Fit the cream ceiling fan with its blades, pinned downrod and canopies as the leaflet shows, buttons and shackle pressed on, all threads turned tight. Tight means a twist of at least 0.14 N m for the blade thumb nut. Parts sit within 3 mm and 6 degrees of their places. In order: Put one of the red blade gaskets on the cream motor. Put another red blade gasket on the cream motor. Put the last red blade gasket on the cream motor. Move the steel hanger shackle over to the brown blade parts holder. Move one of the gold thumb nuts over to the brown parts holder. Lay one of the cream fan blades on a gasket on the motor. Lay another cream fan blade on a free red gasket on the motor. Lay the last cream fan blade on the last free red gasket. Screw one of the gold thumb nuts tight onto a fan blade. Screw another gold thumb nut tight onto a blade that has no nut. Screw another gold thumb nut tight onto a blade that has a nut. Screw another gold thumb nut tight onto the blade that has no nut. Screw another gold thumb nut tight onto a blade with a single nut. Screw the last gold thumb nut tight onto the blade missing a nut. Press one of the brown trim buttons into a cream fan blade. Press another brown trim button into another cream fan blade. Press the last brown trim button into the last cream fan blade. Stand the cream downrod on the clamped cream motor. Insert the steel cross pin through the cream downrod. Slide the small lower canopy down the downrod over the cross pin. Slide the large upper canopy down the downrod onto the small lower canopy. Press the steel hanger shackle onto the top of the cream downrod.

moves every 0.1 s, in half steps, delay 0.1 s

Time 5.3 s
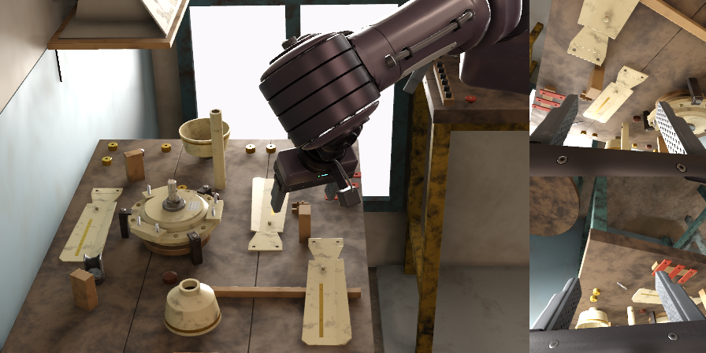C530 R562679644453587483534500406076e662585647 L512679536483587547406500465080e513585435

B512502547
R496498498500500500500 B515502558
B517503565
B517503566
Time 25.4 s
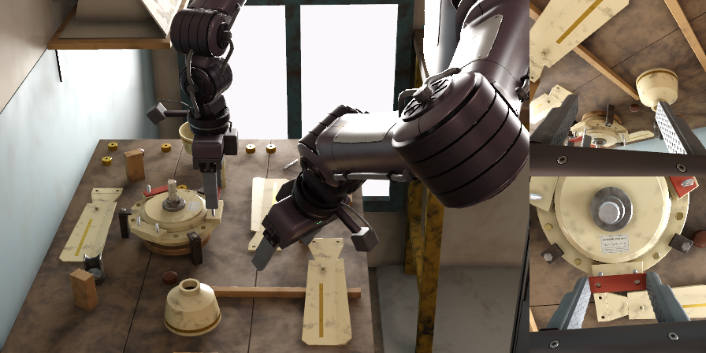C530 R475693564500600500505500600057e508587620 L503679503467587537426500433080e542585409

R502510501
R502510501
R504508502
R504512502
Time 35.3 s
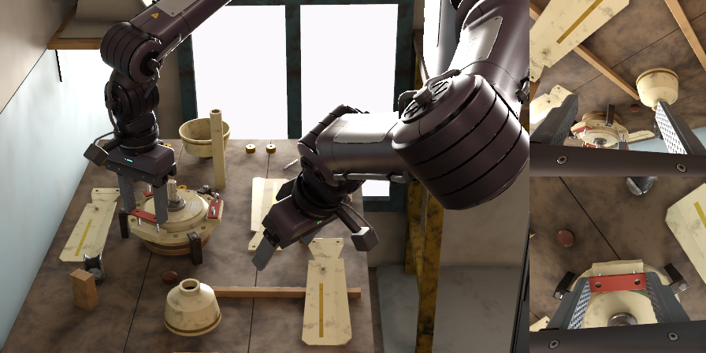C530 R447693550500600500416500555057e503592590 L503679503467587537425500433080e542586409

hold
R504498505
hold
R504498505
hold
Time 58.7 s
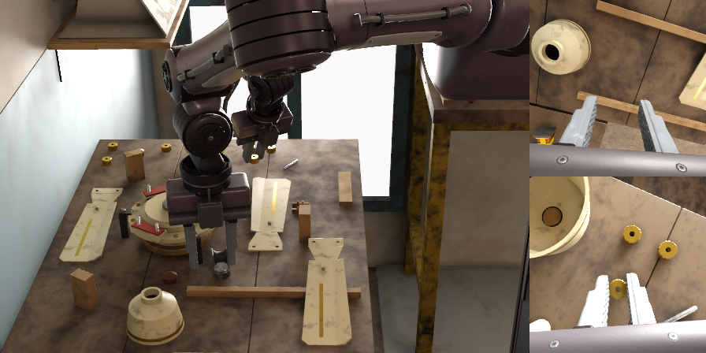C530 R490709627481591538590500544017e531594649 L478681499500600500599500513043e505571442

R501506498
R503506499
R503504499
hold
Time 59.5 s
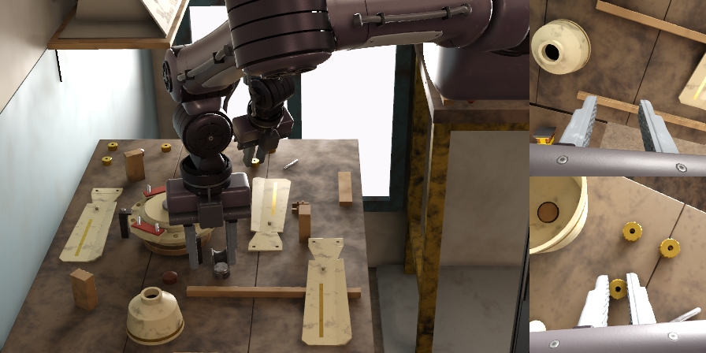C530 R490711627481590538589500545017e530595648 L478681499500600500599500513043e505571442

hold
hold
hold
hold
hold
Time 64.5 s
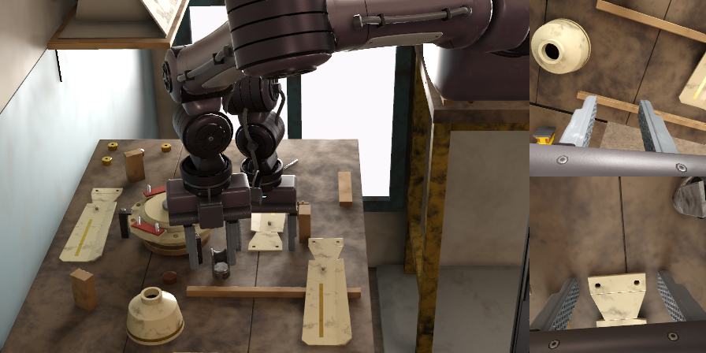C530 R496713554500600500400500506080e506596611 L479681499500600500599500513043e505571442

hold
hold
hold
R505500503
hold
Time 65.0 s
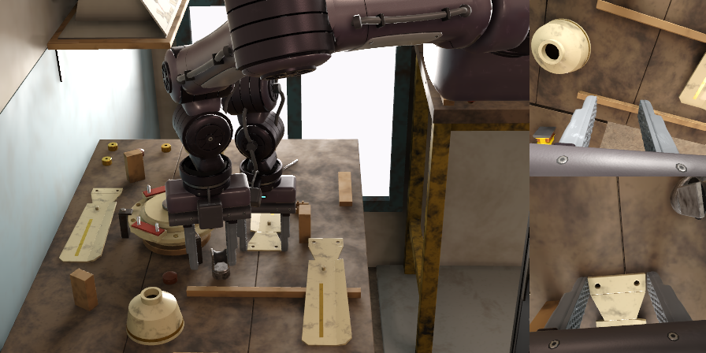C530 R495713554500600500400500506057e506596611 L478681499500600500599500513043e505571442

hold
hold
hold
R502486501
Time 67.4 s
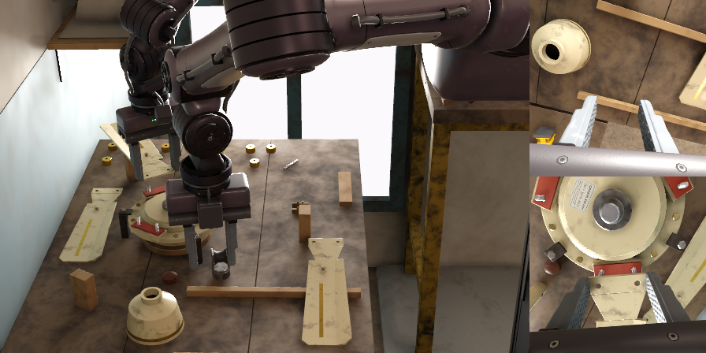C530 R449691581500600500411500455057e505580613 L478681499500600500599500513043e505571442

R504504500
hold
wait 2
R503500499
hold
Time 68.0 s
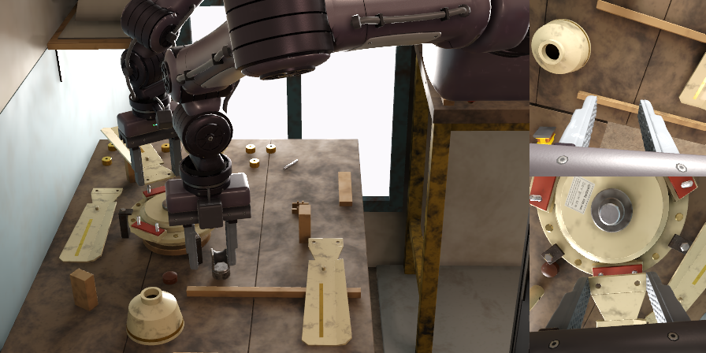C530 R449693581500600500411500455057e505582612 L478681499500600500599500513043e505571442

R504502502
R504506502
R504508502
R502508501
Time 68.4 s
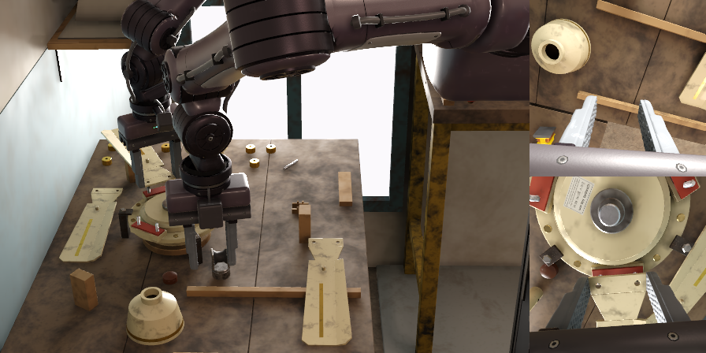C530 R449694581500600500411500455057e505582612 L478681499500600500599500513043e505571442

R502508501
R503508499
R503506499
R504506502
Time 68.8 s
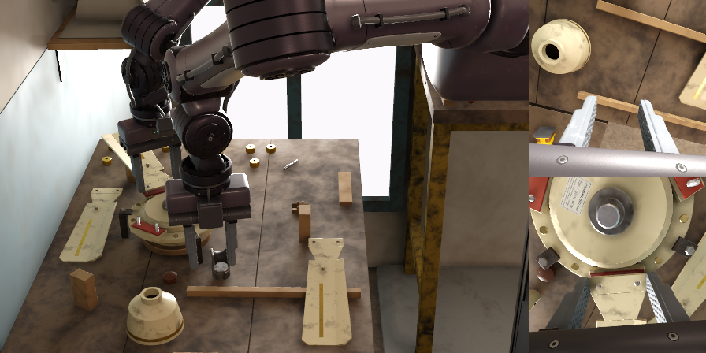C530 R449696580500600500411500455057e504584611 L478681499500600500599500513043e505571442

R504506502
R502508501
R502508501
R504506500
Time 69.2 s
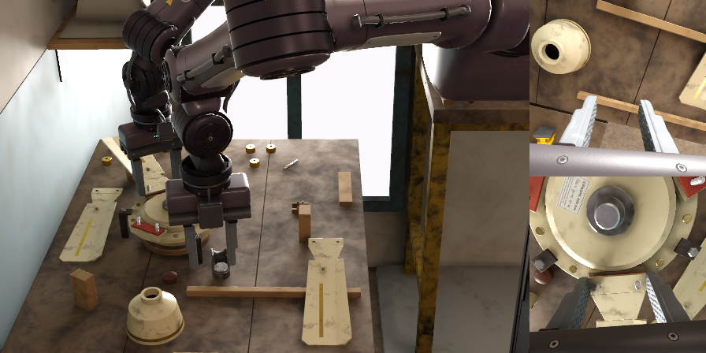C530 R449698581500600500411500455057e504585610 L478681499500600500599500513043e505571442

R503498499
R504498500
hold
hold
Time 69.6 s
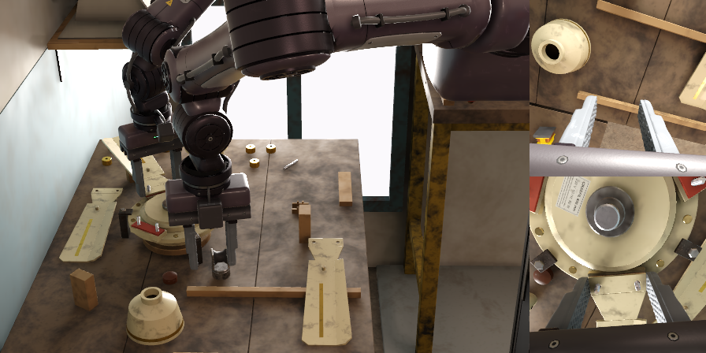C530 R449698581500600500411500455057e504585610 L478681499500600500599500513043e505571442

hold
hold
R502498501500500500510
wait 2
R504498500
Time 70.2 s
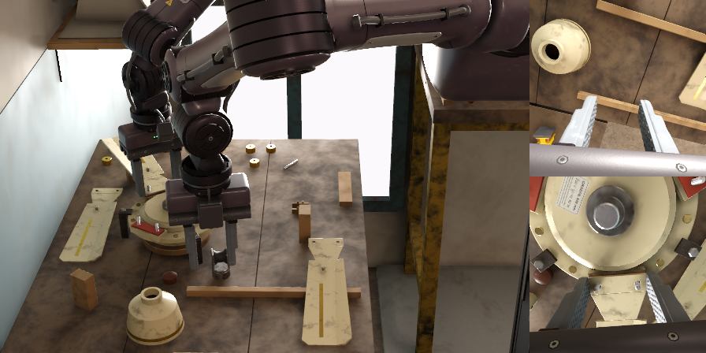C530 R449698581500600500411500455057e504585610 L478681499500600500599500513043e505571442

hold
hold
hold
R502484501
R504466502
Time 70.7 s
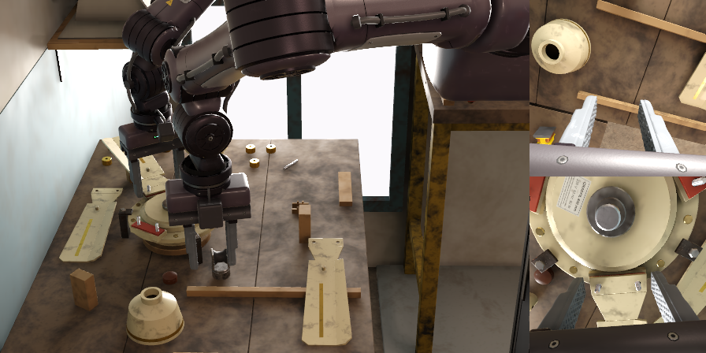C530 R449698581500600500411500455067e504585610 L478681499500600500599500513043e505571442

R504440500
R509418500
R526406503
R546406504
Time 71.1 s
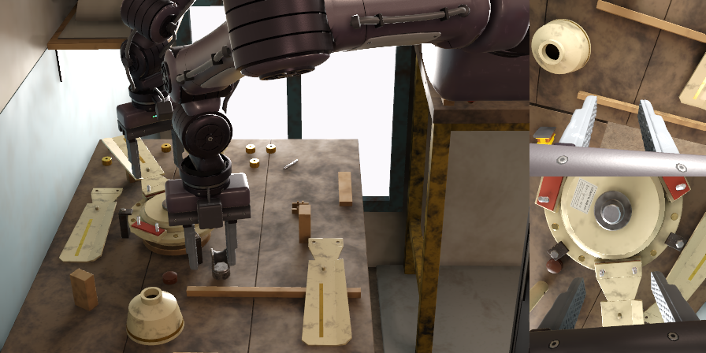C530 R450686580500600500411500455067e505577615 L478681499500600500599500513043e505571442

R572422510
R594444515501502498500
R607466526501506498500
R607482538500512500500
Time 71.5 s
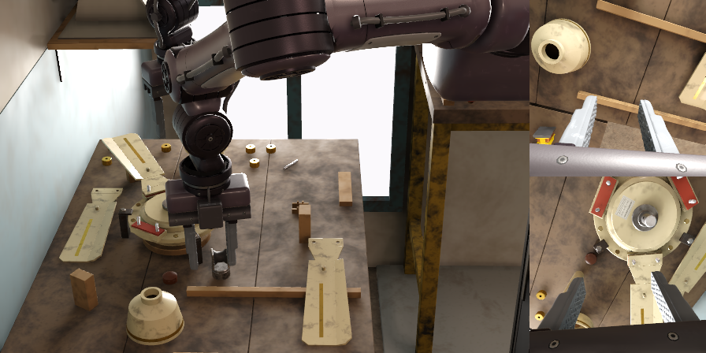C530 R462670582500600500411500455067e513565628 L478681499500600500599500513043e505571442

R596494561500522500500
R581502581501532498500
R570514593499540497500
R563526598498544499500
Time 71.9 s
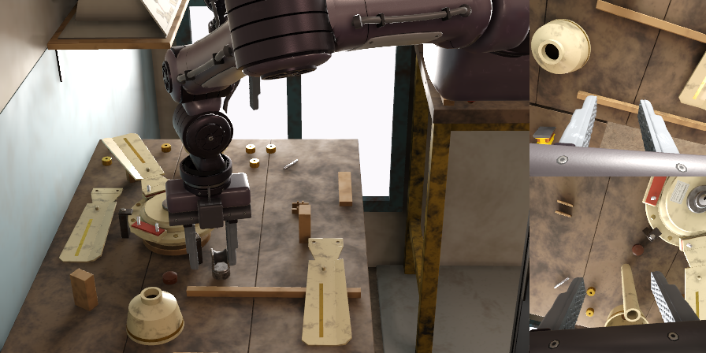C530 R485667595499600500405500470067e528565646 L479681499500600500599500513043e505571442

R559536596500544500500e585542557
R559540589501542498500e583548547
R555540580501538498500e577546535
R546534566502534501500
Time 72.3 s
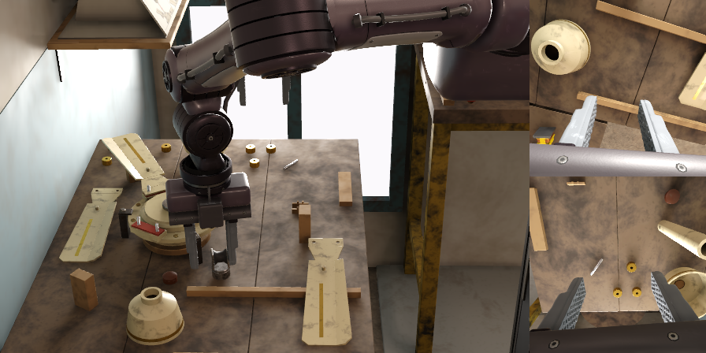C530 R499674616500600499400500503067e549574661 L479681499500600500599500513043e505571442

R532524542502524501500
R519514524500514500500e521514507
R509506509e507510504
R504500502e496504500
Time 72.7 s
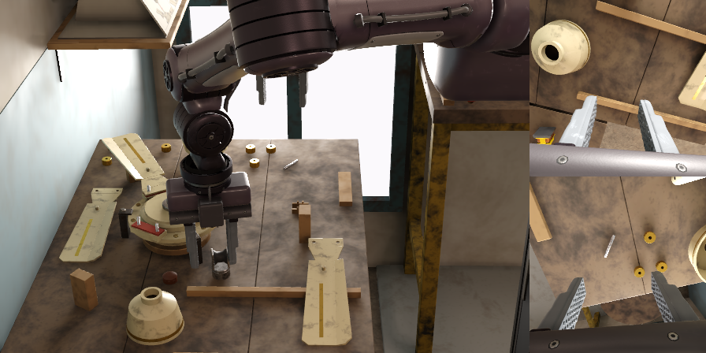C530 R506681627500600500403500523067e561579665 L479681499500600500599500513043e505571442

hold
hold
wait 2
R502498496
R501498494
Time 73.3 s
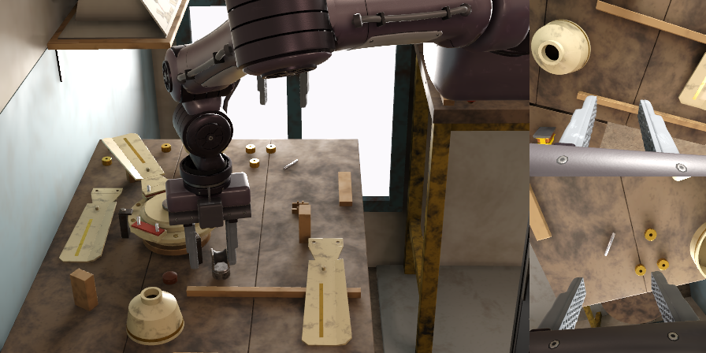C530 R506681628500600500403500523067e562580665 L479681499500600500599500513043e505571442

hold
hold
hold
B503500500
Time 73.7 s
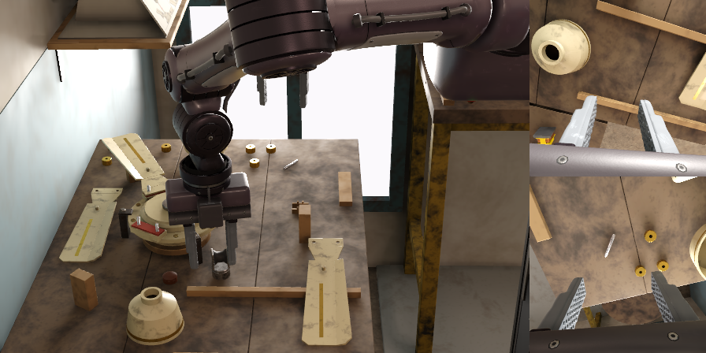C530 R506681627500600500403500523067e561580665 L478681499500600500599500513043e505571442

B512500500
R501498498 B523499500
R496500500501500498500 B532499501
B537499501
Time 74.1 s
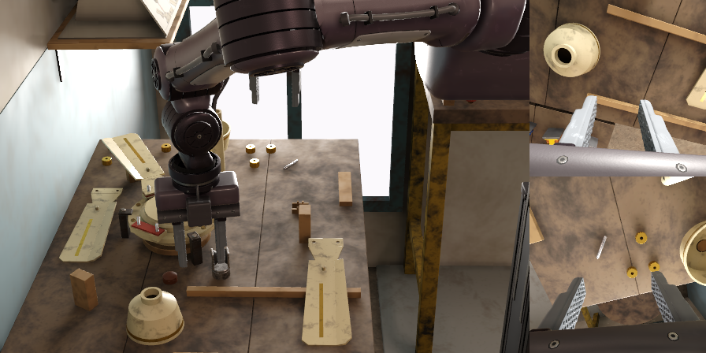C530 R500680628500600500403500523067e556580665 L472680500500600500599500513043e500571443

B537499501
B532499501
B523499500
B511499500
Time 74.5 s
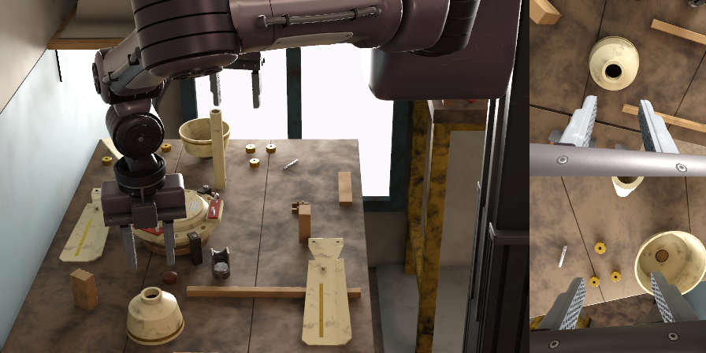C530 R482681629501600500403501522067e540580666 L455681501501600500599499514043e485571444

hold
hold
hold
hold
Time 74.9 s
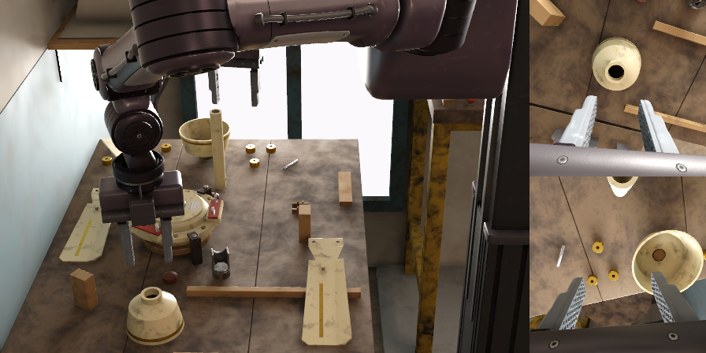C530 R483680629500600500403500523067e538580667 L456680501500600500599500514043e482571444

hold
hold
hold
hold
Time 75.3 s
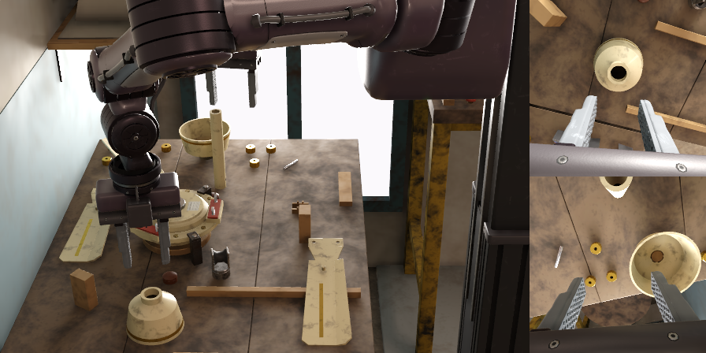C530 R482681629501600500403501522067e537580667 L455681501500600500599500514043e482571444

hold
hold
R501498498 L501498498
Re498510499 Le500506500
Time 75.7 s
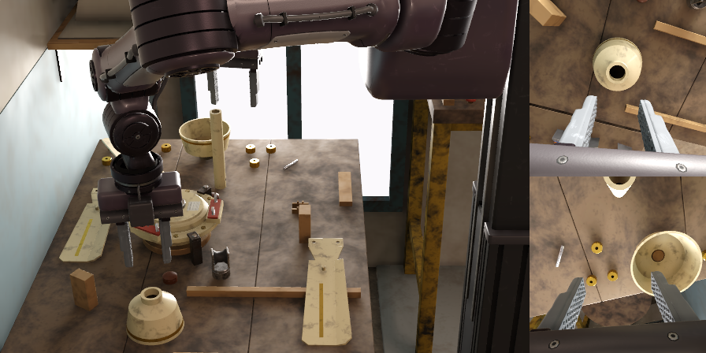C530 R482681629500600500403500523067e537580667 L455681501500600500599500514043e482571444

R501496498e502520501 Le504512497
Re504524500 Le505516496
Re504524500 Le504514497
R504500497e500520500 L501498498e503512499
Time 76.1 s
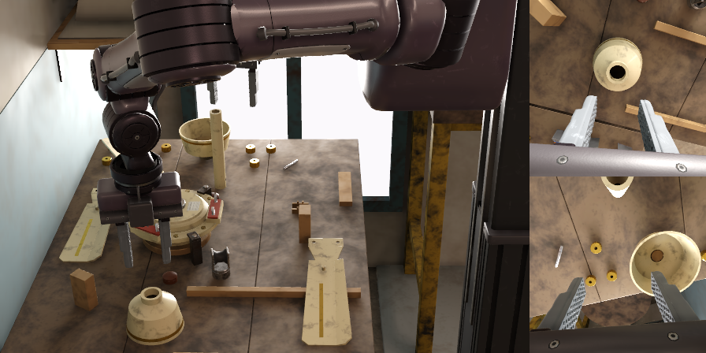C530 R482680629500600500403500523067e539583667 L455681501500600500599500514043e483573443

Re496514500 L501502498e502510501
L501500498
hold
hold
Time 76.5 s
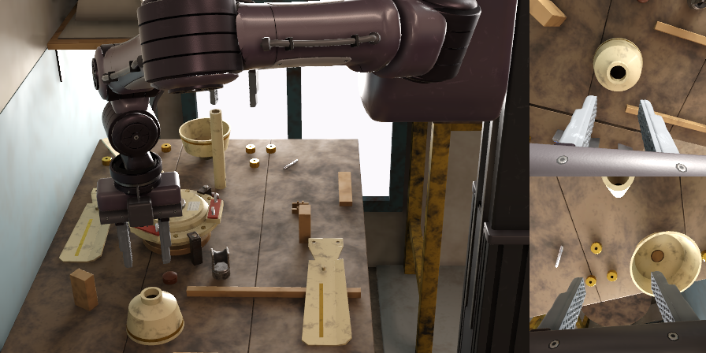C530 R482680629500600500403500522067e540587667 L455681501500600500599500514043e484575443

hold
hold
L512504502500502500538
L527508508500504500500
L548512517502506501500
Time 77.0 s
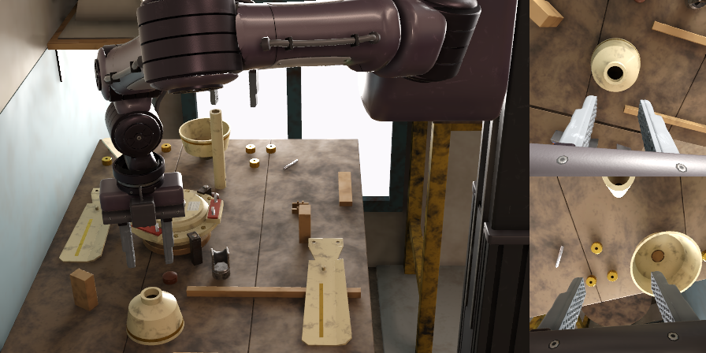C530 R482681629501600500403501523067e540586667 L457681502500600500599500513043e483575443

L566518525502508501500
L583522531504510500500
L591524538509512500500
L593522542511510501500
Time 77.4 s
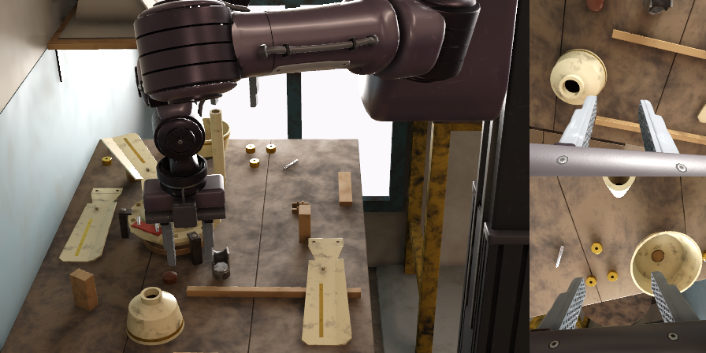C530 R482681629500600500403500522067e540586667 L470685507500600502600500507043e483578443

R501498498 L595518543511508501500
L596516545506506501500e479522534
L600516547504506500500e470524559
L599516549503506499500
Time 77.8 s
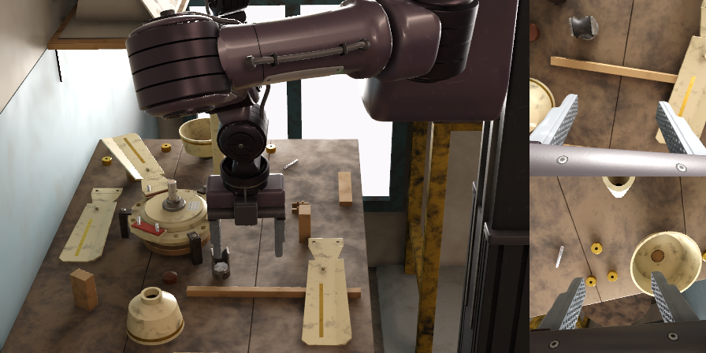C530 R482680629500600500403500523067e540586667 L493690518499600509600501500081e479583448

L597518548503504499500
L588518543502504501500
L578518536502504501500
L560518528502504501500
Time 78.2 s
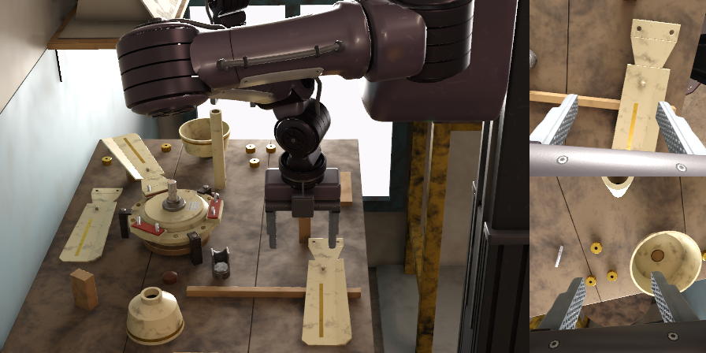C530 R482681629500600500403500523067e540587667 L513694529499599510600501496081e473592466

L541520517
L523518508
L510512503
L503506499
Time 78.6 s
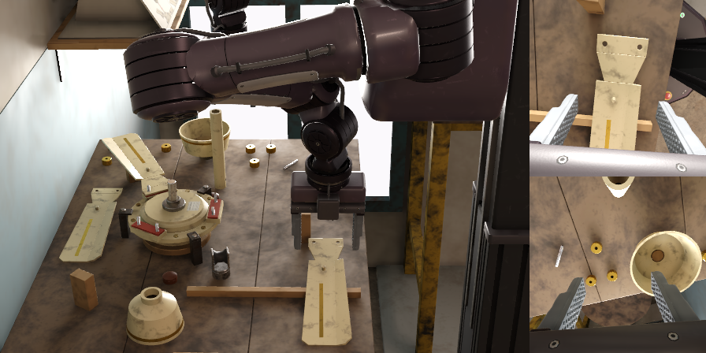C530 R482681629500600500403500522067e539587667 L521698533499599510600501495081e473599478

hold
hold
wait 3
L499500497
hold
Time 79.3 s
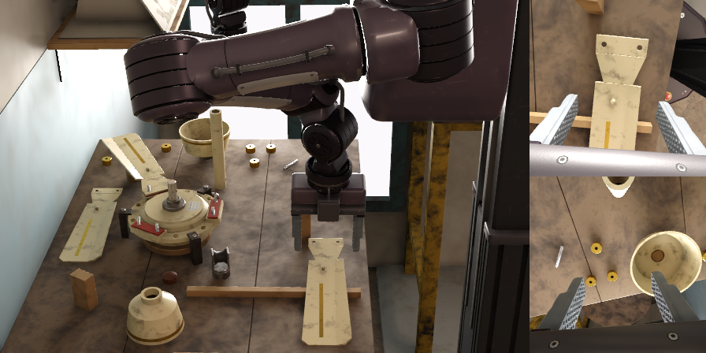C530 R482681629500600500403500522067e539587667 L521699533499599511600501495081e473600478

L502500496
hold
hold
L502514501
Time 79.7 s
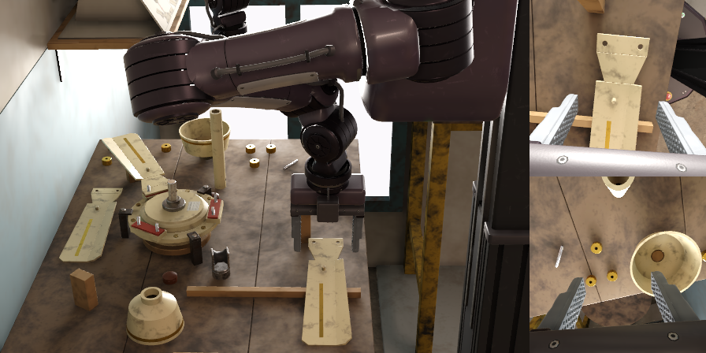C530 R482681629500600500403500522067e539587667 L521699532499599511600501495081e473600477

L502530501
L502534501500502500500
L503534504
L502532501
